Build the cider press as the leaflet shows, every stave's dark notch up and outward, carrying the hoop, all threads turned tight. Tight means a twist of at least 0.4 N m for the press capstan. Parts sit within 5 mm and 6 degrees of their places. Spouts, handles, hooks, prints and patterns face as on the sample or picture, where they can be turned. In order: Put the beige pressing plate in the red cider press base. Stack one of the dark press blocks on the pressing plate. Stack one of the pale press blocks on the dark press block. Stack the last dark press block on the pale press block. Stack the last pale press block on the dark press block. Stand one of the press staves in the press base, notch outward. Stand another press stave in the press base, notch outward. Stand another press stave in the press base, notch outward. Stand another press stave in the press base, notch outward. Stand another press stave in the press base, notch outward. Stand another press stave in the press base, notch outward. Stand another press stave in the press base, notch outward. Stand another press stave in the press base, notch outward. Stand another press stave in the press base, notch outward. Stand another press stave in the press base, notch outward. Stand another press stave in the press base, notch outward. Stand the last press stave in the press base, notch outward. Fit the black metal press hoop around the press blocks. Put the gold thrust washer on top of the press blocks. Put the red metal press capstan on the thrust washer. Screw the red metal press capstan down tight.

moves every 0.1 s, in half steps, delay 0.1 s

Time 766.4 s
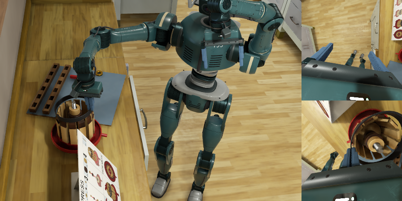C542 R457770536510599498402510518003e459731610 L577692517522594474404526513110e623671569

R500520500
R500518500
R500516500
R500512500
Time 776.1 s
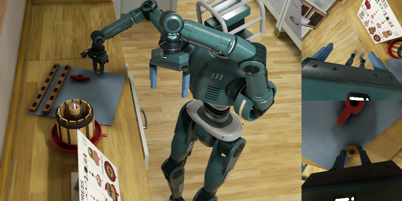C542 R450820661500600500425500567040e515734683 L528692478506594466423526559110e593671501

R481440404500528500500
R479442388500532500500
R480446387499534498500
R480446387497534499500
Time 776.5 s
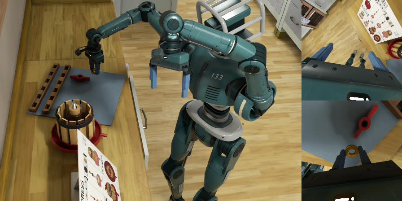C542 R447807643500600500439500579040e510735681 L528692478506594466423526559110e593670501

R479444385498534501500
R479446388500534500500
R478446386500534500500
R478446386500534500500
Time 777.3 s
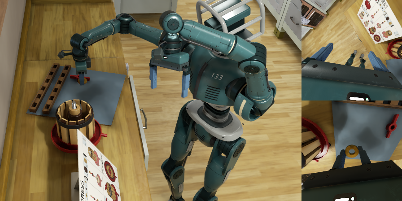C542 R438784594500600500484500599040e482739654 L528692478506594466423526559110e593670501

R480446387500534500500
R480446387500532500500
R480446387500532500500
R479446388498534501500
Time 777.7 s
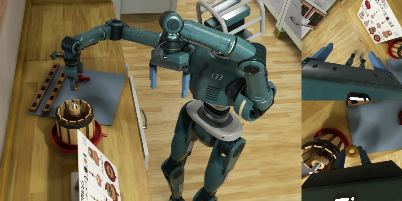C542 R434772570501600500509499600040e472735631 L528692477506594466423526559110e593671501

R482450393498532501500
R488460412500526500500
R492472435501518502500
R494486466499510503500
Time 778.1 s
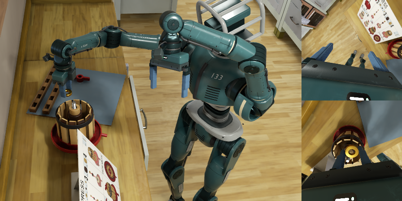C542 R430761547501600500531499595040e471728606 L528692477506594466423526559110e593671501

hold
hold
hold
hold
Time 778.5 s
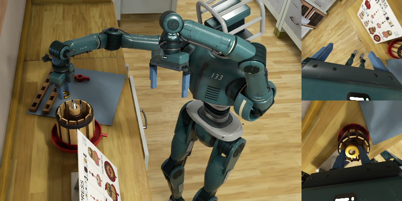C542 R429759543500600500536500593040e472726601 L528692478506594466423526559110e593671501

R521500492499500498500
R539502487
R542508485
R535514489
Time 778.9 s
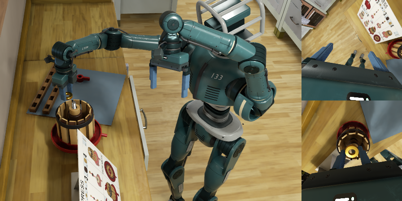C542 R433759541500600500536500593040e472727602 L528692477506594466423526559110e593671501

R521520492
R507522496
R500528500
R498528501
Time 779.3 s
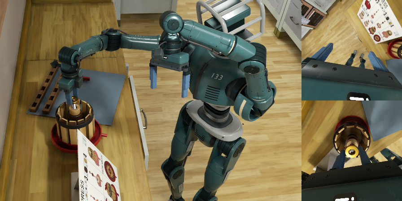C542 R438763540500600500536500593040e471730604 L528692477506594466423526559110e593671501

R498520501
hold
hold
hold
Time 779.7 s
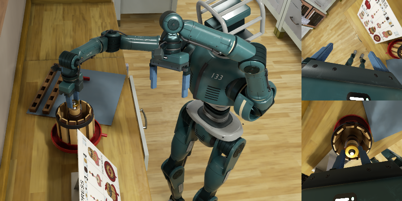C542 R438768540501600500536500593040e471732605 L528692477506594466423526559110e593671501

R498510501
R498520501
R498522501
R498518501
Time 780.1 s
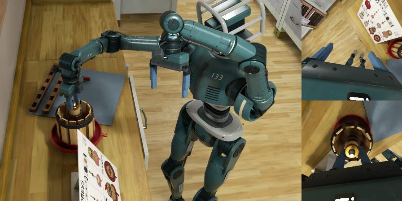C542 R438770540501600499536500593040e471733605 L528692477506594466423526559110e593671501

hold
hold
hold
R498504501500500500520
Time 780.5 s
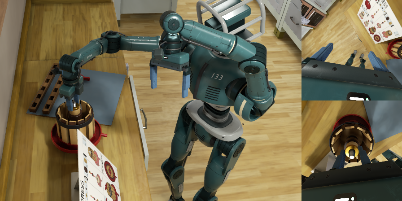C542 R438772540501600500536500593040e471734606 L528692477506594466423526559110e593671501

hold
hold
hold
hold
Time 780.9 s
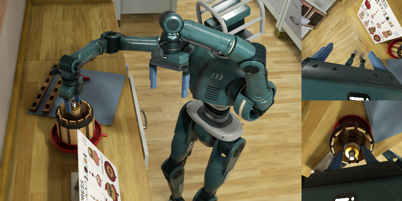C542 R438772540501600500536500593060e471734606 L528692478506594466423526559110e593671501

hold
hold
R500488500
R498476501
R491464508500498500500
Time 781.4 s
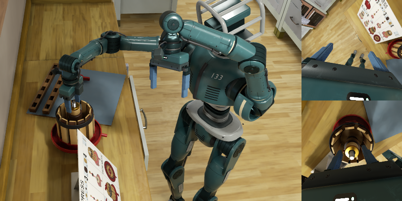C542 R438771540501600500536500593060e471733606 L528692477506594466423526559110e593671501

R479464524
R469480558500496500500
R464506590500494500500
R470528612500492500500
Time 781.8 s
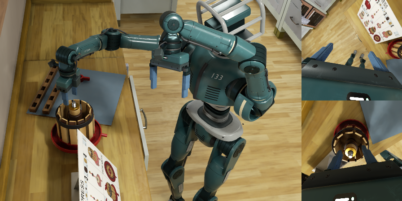C542 R434765546501600500534500594060e471731608 L528692477506594466423526559110e593671501

R482544617500492500495
R491552616500494500500
R496554616500494500500
R496556616501492502500
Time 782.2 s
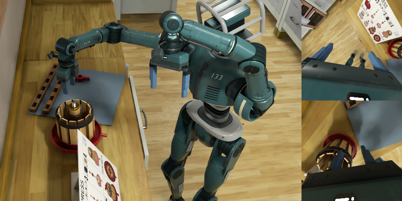C542 R430773570501600499529501596055e472736630 L528692478506594466423526559110e593671501

R496558616503492501500
R496558616502492499500
R496558613500492500500
R496558613500492500500
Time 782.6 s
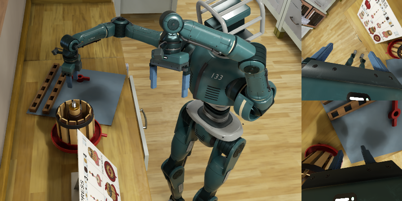C542 R429786595501600500523500597055e479740650 L528692477506594466423526559110e593671501

R497558615500494500500
R496556616500494500500
R495556614500492500500
R496558613503492501500
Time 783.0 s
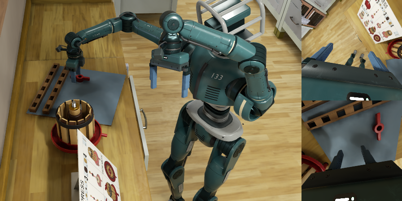C542 R428798620500600499518501598055e489740664 L528692477506594466423526559110e593671501

R496556609501494502500
R497544590500494500500
R498532564500496500500
R499516533
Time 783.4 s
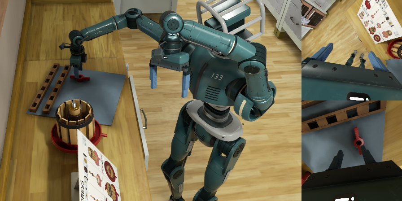C542 R427810642500600499513501599055e495739670 L528692478506594466423526559110e593671501

hold
R500500500
hold
hold
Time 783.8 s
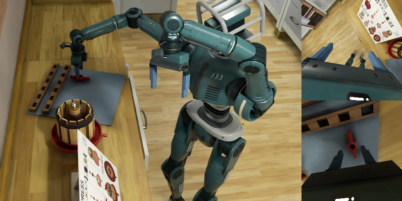C542 R427812647500600500512500599055e496739671 L528692477506594466423526559110e593671501

hold
R501508502500498500500
R501516502
R501528502
R500538500
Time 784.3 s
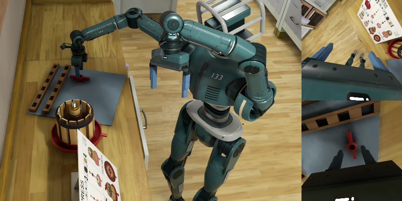C542 R427814647500600500512500599055e496739671 L528692477506594466423526559110e593671501

R500540500
R500534500
R500522500
R500510500
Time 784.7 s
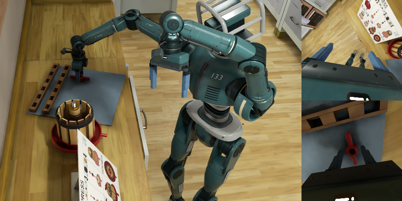C542 R427822647500600500512500599055e494740669 L528692477506594466423526559110e593671501

R500504500
hold
hold
R500500500500500500460
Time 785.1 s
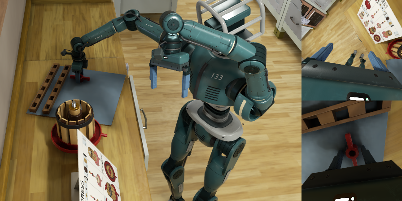C542 R427823647500600500512500599055e494741669 L528692477506594466423526559110e593671501

R500500500500500500460
R500500500500500500460
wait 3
R500500500500500500460
R500500500500500500462
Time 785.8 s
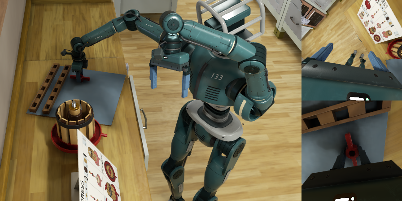C542 R427823647500600500512500599036e494741669 L528692477506594466423526559110e593671501

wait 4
R500488500
R502474499500498500500
R503456489500492500500
R504444472500482500500
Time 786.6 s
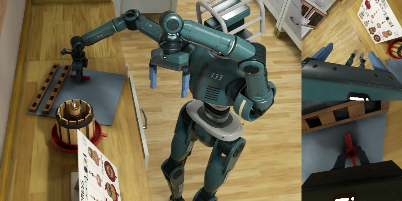C542 R427821647500600500511500599036e494740669 L528692478506594466423526559110e593671501

R510436441500456500500
R516434417500432500500
R521436400500422500500
R520438396500420500500
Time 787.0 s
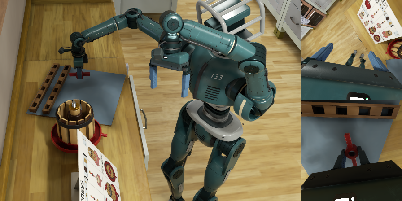C542 R429808636500600500480500598036e495739670 L528692478506594466423526559110e593671501

R520440396500422500500
R520442396499422498500e467500464 Le500498500
R521442397499422498500e463496457
R520438396500422500500e460496451
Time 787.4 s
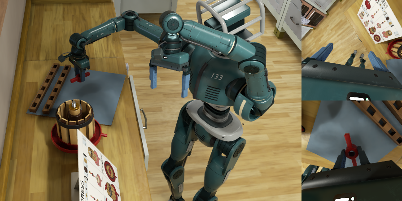C542 R434796613500600500428500570036e489740664 L528692478506594466423526559110e593671501

R523440396500422500500e459496445
R520440396500422500500e459494438
R520442396500422500500e462492430
R520442396499422498500e462488423
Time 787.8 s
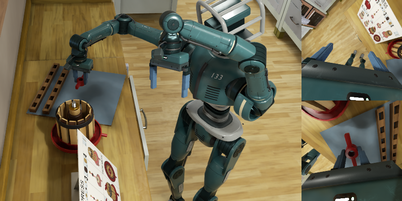C542 R438784594500600500403500525036e481739652 L528692477506594466423526559110e593670501

R520442396499420498500e467482420
R519442394498420501500
R520442396498422501500
R519444394498422501500e484462410
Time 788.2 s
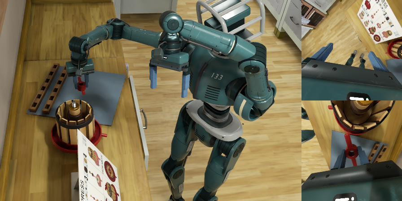C542 R443770569501600500409500459036e473735634 L528692477506594466423526559110e593670501

R517450393500422500500e492450403
R510458394500426500500e500450401
R504472412498438501500e504466415
R498484437498454501500e507484440
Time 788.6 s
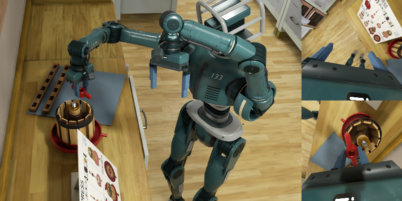C542 R446760546501600500445501416036e471726613 L528692477506594466423526559110e593670501

R496494470498474501500e503492466
hold
hold
R501498502
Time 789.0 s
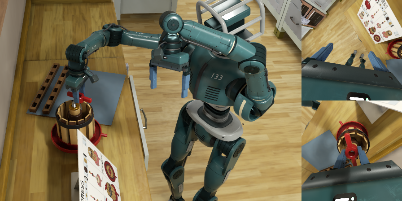C542 R446758537500600499465500406036e472724605 L528692477506594466423526559110e593671501

hold
hold
hold
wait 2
R492500502
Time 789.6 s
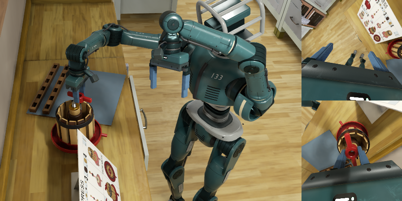C542 R446758537500600499465499406036e472724605 L528692477506594466423526559110e593671501

R482502506
R476504510503500501500
R471506510
R477506509
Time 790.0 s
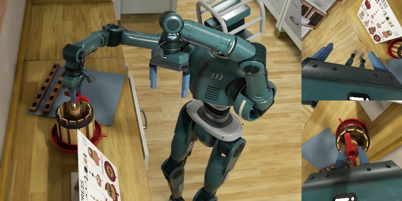C542 R442759539500600500465500406036e472724605 L528692477506594466423526559110e593671501

R487508505
R495512503
R498516501
R500516500
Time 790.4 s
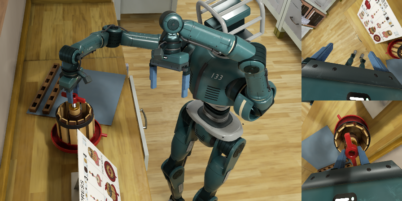C542 R439761540500600500465500406036e472725604 L528692477506594466423526559110e593671501

R500516500
R500514500
R498512501
hold
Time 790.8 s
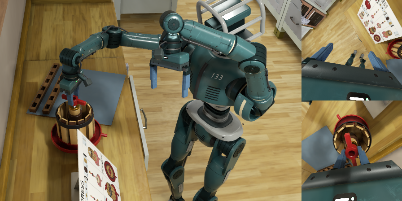C542 R439764540500600500465500406036e471726605 L528692478506594466423526559110e593671501

R498512501
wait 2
R498510501500528500500
R498508501500560500500
R498508501500584500500
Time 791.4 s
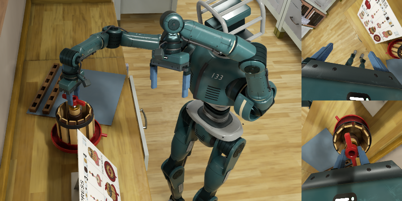C542 R439764540500600500452500412036e471726605 L528692477506594466423526559110e593671501

R500506500500594500500
R500504500500586500500
R500502500500568500500
R500502500500540500500
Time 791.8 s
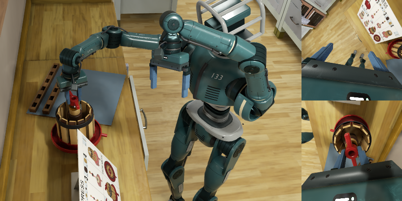C542 R439764539500600500410500456036e471726605 L528692477506594466423526559110e593671501

hold
hold
R500504500500500500540
R500504500500500500540
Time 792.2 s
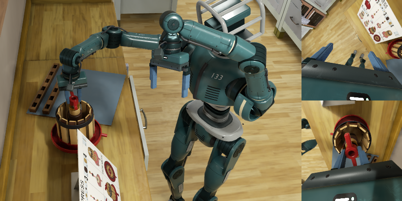C542 R439764539500600500406500467036e471726605 L528692477506594466423526559110e593671501

R500504500500500500540
R500500500500500500540
R500498500500500500540
R500498500500500500538
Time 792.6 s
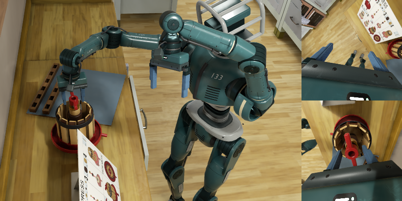C542 R439765540500600500406500467063e471727605 L528692477506594466423526559110e593671501

hold
hold
hold
hold
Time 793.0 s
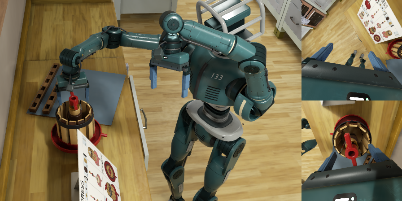C542 R439765540500600500406500467101e471727605 L528692477506594466423526559110e593671501

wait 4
R501500506
R513498534500498500500
R527496563500494500500
R539496567500494500500
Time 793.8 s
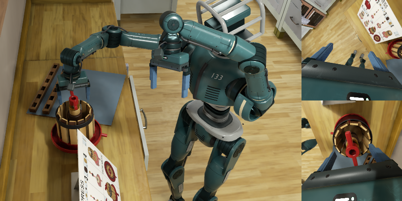C542 R440765542500600500406500466101e471727609 L528692477506594466423526559110e593671501

R550498554500494500500
R558500529500492500500
R566500506502492499500
R562500480501494497500
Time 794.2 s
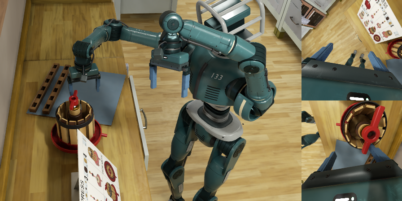C542 R450764554499600500408499461101e471728623 L528692477506594466423526559110e593671501

R550502459501494497500e498488473
R527502443500492500500e497488451
R504500435500492500500
R476502440499492498500
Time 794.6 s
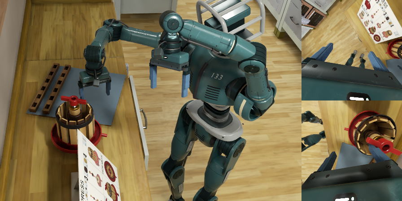C542 R460764547500600501410500457101e471727619 L528692478506594466423526559110e593670501

R456502452500492500500
R439502475500494500500
R432502498500494500500
R434502527500494500500
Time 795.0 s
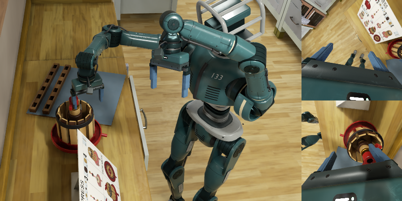C542 R452764536501600501412501452100e471727607 L528692477506594466423526559110e593671501

R447502547498492501500
R467502563499492503500
R492500570501494502500
R519500565500494500500
